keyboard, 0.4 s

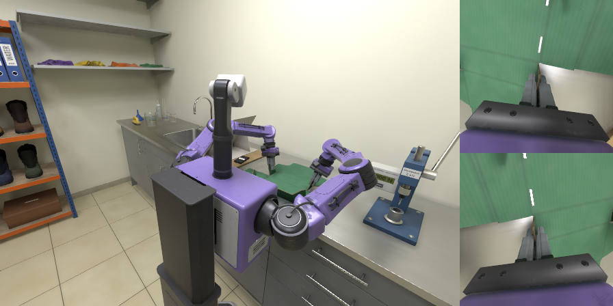R 442 536 934, -26 96 12, -71 -27 65, 8. L 260 537 1105, 13 96 -25, -68 27 68, 8. Base. Camera 579, 1 37 93, 100 -2 0

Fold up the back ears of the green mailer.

R> a2 r6 s17 i12 q16 j4 L> a17 r6 s3 k4 e16 l12 x3
